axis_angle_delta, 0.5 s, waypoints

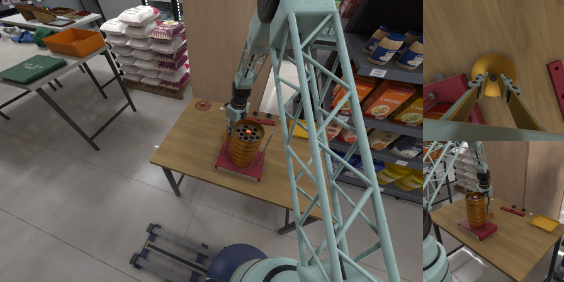R 761 331 46, -1 0 -100, 90 -43 -1, 33. Base. Camera 51 236 854, 58 21 -79, 34 -94 0

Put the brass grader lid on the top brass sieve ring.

position: 0.0 0.0 -0.6; rotation: 0.24 -0.59 -0.77 0.6; gripper: 1.5
base: 0.0 0.0 0.0
